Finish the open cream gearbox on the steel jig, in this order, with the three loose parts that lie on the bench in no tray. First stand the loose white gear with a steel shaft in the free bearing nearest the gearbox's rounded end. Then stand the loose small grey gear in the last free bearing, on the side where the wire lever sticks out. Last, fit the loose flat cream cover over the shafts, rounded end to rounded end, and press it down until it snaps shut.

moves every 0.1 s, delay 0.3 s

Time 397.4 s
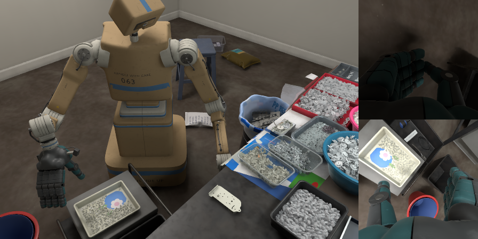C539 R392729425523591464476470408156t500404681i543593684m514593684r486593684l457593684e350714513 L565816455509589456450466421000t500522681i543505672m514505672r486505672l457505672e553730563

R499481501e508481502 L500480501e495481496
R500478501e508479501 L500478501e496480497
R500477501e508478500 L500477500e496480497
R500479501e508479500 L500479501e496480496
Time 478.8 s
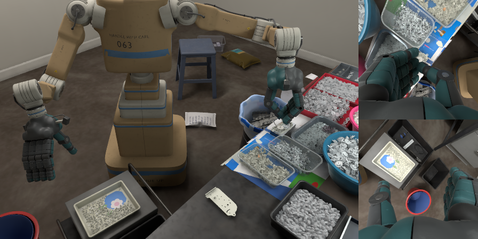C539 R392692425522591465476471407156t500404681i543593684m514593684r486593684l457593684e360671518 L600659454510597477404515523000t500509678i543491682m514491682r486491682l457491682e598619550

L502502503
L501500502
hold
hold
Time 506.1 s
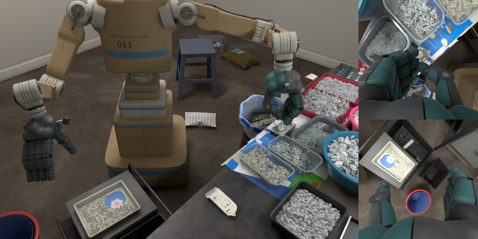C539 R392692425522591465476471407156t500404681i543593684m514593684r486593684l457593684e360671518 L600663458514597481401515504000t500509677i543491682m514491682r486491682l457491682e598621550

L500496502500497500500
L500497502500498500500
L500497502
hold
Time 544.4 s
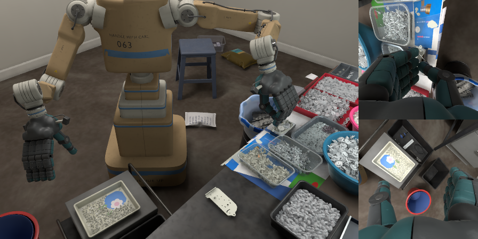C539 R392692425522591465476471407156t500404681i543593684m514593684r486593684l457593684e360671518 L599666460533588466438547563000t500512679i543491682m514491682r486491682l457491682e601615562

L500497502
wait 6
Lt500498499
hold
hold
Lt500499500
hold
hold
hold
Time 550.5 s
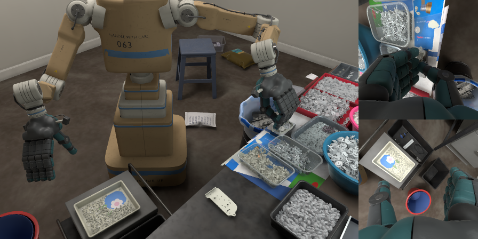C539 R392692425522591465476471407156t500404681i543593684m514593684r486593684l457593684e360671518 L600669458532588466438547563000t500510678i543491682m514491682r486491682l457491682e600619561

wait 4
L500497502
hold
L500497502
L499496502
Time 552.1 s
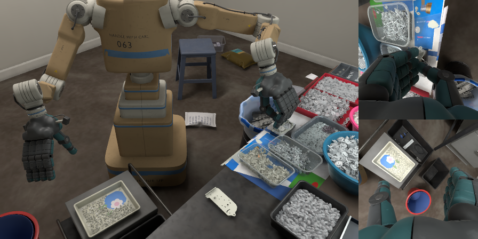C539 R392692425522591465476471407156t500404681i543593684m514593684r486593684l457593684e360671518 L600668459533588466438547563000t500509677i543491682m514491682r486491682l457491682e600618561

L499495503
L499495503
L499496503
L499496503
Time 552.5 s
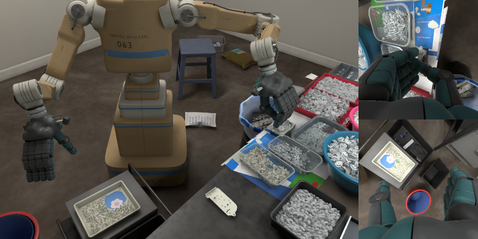C539 R392692425522591465476471407156t500404681i543593684m514593684r486593684l457593684e360671518 L600668459533588466438547563000t500509677i543491682m514491682r486491682l457491682e600617561

hold
hold
hold
hold
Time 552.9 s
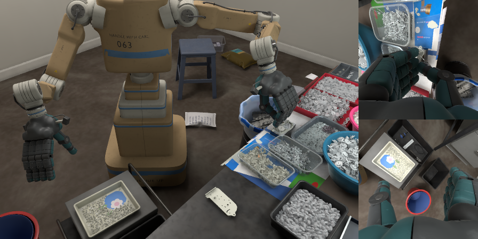C539 R392692425522591465476471407156t500404681i543593684m514593684r486593684l457593684e360671518 L599667459532588466438547563000t500509677i543491682m514491682r486491682l457491682e601616562

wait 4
L499496502
L499495503
L500492504
L501490504
L502489504
L502490504
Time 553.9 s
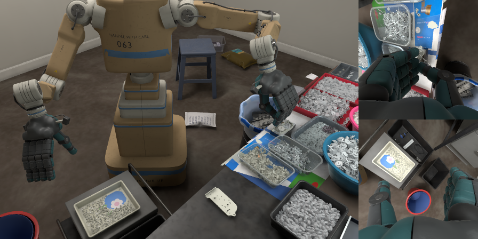C539 R392692425522591465476471407156t500404681i543593684m514593684r486593684l457593684e360671518 L599666460533588466438547563000t500509677i543491682m514491682r486491682l457491682e601615562

L502491503
L501493502
L501496502
hold
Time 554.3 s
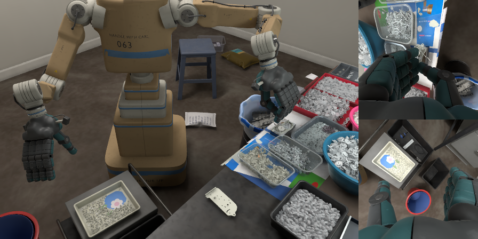C539 R392692425522591465476471407156t500404681i543593684m514593684r486593684l457593684e360671518 L600662460533588466438547563000t500509677i543491682m514491682r486491682l457491682e601609563

hold
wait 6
Lt500502501
hold
hold
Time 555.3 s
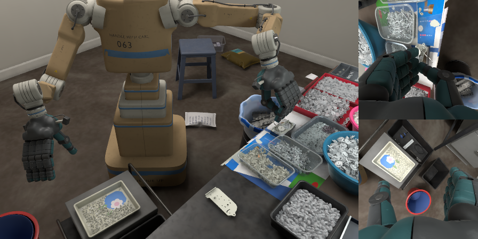C539 R392692425522591465476471407156t500404681i543593684m514593684r486593684l457593684e360671518 L600662460533588466438547563000t500510677i543491682m514491682r486491682l457491682e601608563

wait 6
L500497502501500499500
L501497501502501499500
L501498500504501500500
L501499499506500500500
L501500498508500500500
L500500498508500500500
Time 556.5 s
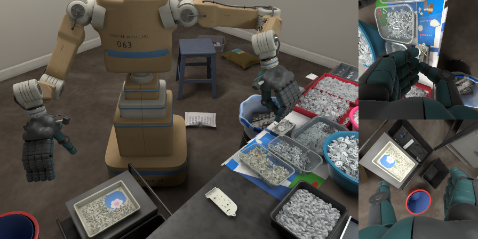C539 R392692425522591465476471407156t500404681i543593684m514593684r486593684l457593684e360671518 L600662460533589468438546564000t500510678i543491682m514491682r486491682l457491682e601611561

L499499499505500500500
L499498500503500499500
hold
hold
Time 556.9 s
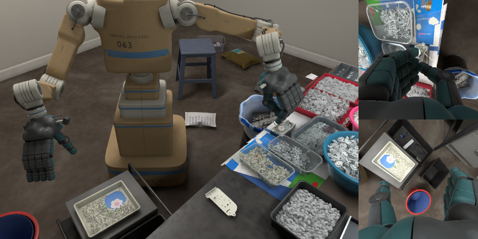C539 R392692425522591465476471407156t500404681i543593684m514593684r486593684l457593684e360671518 L601662458532592477438538569000t500510678i543491682m514491682r486491682l457491682e598623552

hold
hold
hold
hold
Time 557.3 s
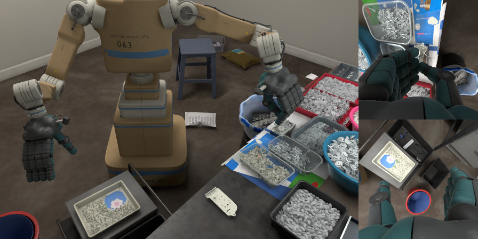C539 R392692425522591465476471407156t500404681i543593684m514593684r486593684l457593684e360671518 L601662458532592480439537570000t500510678i543491682m514491682r486491682l457491682e596626549

hold
hold
hold
Lt500502501i500499501m500499501r500499501l500499501
hold
hold
Li500499501m500499501r500499501l500499501
Lt500501501i500499501m500499501r500499501l500499501
hold
Lt500501501
Lt500501501
Lt500501501
Lt500501501
Lt500501501
hold
Lt500499499i500501499m500501499r500501499l500501499
hold
hold
Lt500499500i500501499m500501499r500501499l500501499
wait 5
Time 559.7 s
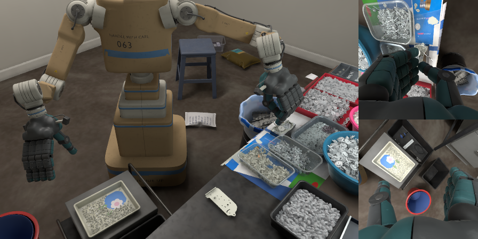C539 R392692425522591465476471407156t500404681i543593684m514593684r486593684l457593684e360671518 L601662458532592480439537570000t500513680i543491682m514491682r486491682l457491682e596626549

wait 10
L499498502500501501500
L500499502
L500500502500502501500
L499501502500503501500
L499501502500503501500
L499502502500502502500
L499503502500503502500
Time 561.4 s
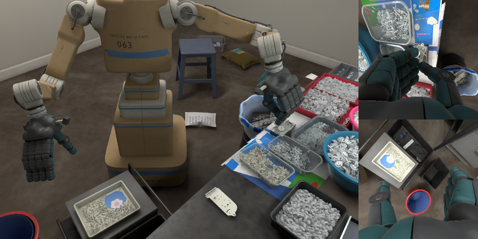C539 R392692425522591465476471407156t500404681i543593684m514593684r486593684l457593684e360671518 L601663458531593480439536571000t500513680i543491682m514491682r486491682l457491682e597625550

L499503502500503502500
L500502502
L500501502
hold
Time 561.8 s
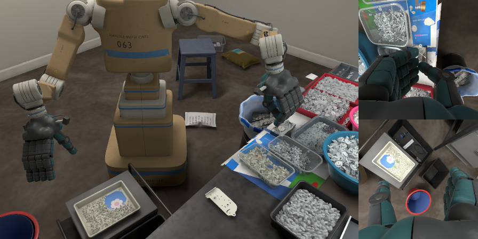C539 R392692425522591465476471407156t500404681i543593684m514593684r486593684l457593684e360671518 L601665458528594479441534573000t500513680i543491682m514491682r486491682l457491682e597625551

L499499502
L499498502
hold
hold
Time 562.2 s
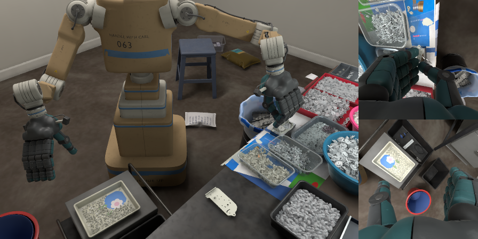C539 R392692425522591465476471407156t500404681i543593684m514593684r486593684l457593684e360671518 L600666458526594478442533575000t500513680i543491682m514491682r486491682l457491682e597625552

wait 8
L500499501
L500500501
hold
L500500502
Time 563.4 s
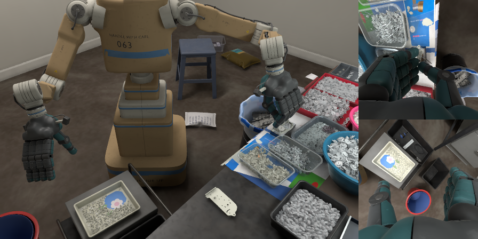C539 R392692425522591465476471407156t500404681i543593684m514593684r486593684l457593684e360671518 L600666458526594478442533575000t500513680i543491682m514491682r486491682l457491682e597625552

L500500502
L500500501
L500500501
L500500501
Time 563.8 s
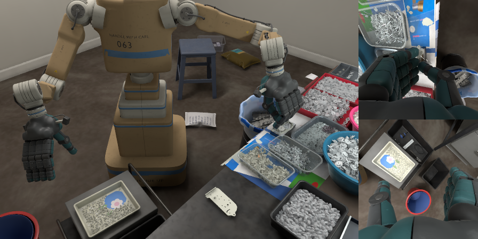C539 R392692425522591465476471407156t500404681i543593684m514593684r486593684l457593684e360671518 L601667458526594478442533575000t500513680i543491682m514491682r486491682l457491682e597625552

L500500501
hold
hold
L500498502
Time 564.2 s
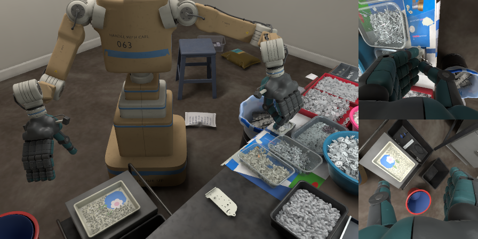C539 R392692425522591465476471407156t500404681i543593684m514593684r486593684l457593684e360671518 L601668458526594478442533575000t500513680i543491682m514491682r486491682l457491682e597626552

hold
hold
hold
Li500501500m500501500r500501500l500501500
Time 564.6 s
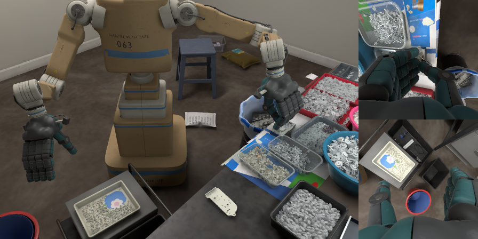C539 R392692425522591465476471407156t500404681i543593684m514593684r486593684l457593684e360671518 L601669458526594478442533575000t500513680i543491682m514491682r486491682l457491682e597626552

hold
hold
hold
Li500499500m500499500r500499500l500499500
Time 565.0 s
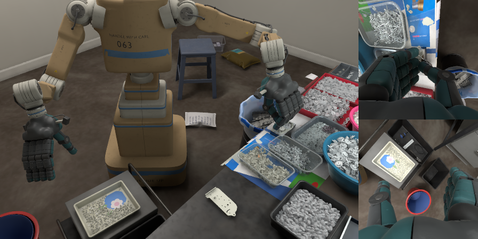C539 R392692425522591465476471407156t500404681i543593684m514593684r486593684l457593684e360671518 L601669458526594478442533575000t500513680i543491682m514491682r486491682l457491682e597626552

hold
hold
L500499501
hold
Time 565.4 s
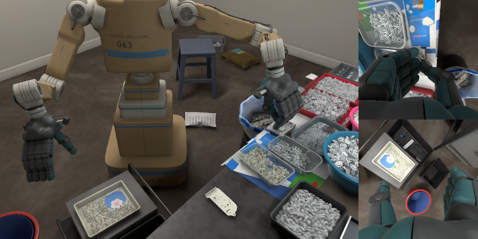C539 R392692425522591465476471407156t500404681i543593684m514593684r486593684l457593684e360671518 L601669458526594478442533575000t500513680i543491682m514491682r486491682l457491682e597626552

L499499501
hold
L500500501
hold
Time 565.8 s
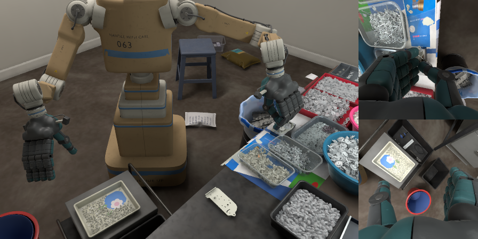C539 R392692425522591465476471407156t500404681i543593684m514593684r486593684l457593684e360671518 L601669458526594478442533575000t500513680i543491682m514491682r486491682l457491682e597627552

hold
hold
hold
hold
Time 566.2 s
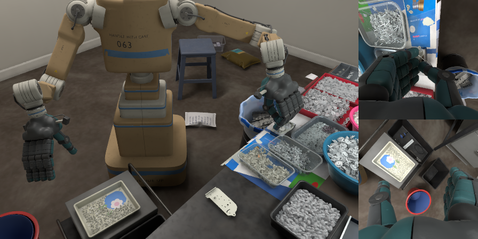C539 R392692425522591465476471407156t500404681i543593684m514593684r486593684l457593684e360671518 L601669458526594478442534574000t500513680i543491682m514491682r486491682l457491682e597627552

hold
hold
hold
L500500501500501500500
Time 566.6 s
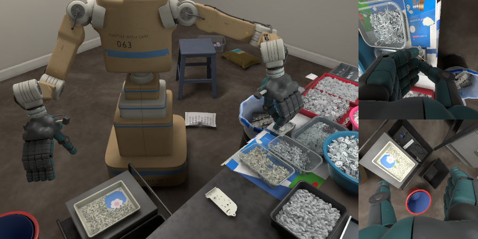C539 R392692425522591465476471407156t500404681i543593684m514593684r486593684l457593684e360671518 L601669458526594478442534574000t500513680i543491682m514491682r486491682l457491682e597627552

hold
hold
hold
L499500502
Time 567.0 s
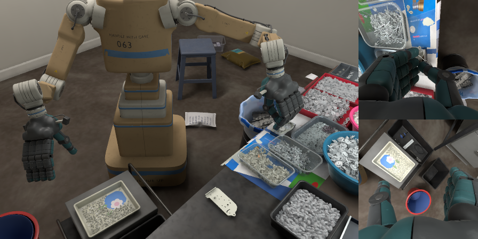C539 R392692425522591465476471407156t500404681i543593684m514593684r486593684l457593684e360671518 L601669457526594477443534575000t500513680i543491682m514491682r486491682l457491682e597627552

L499499502
hold
hold
L499498502
hold
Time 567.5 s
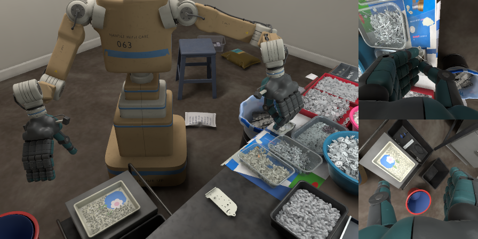C539 R392692425522591465476471407156t500404681i543593684m514593684r486593684l457593684e360671518 L601669457526594478443534575000t500513680i543491682m514491682r486491682l457491682e597626552

hold
hold
hold
Lt500497498
hold
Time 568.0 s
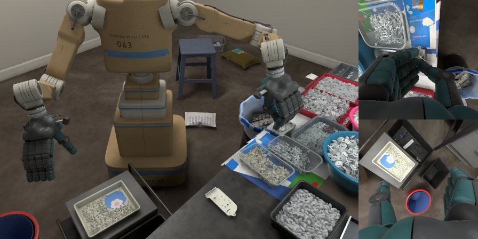C539 R392692425522591465476471407156t500404681i543593684m514593684r486593684l457593684e360671518 L601669458526594478443533575000t500513680i543491682m514491682r486491682l457491682e597626552

hold
Lt500497499
hold
hold
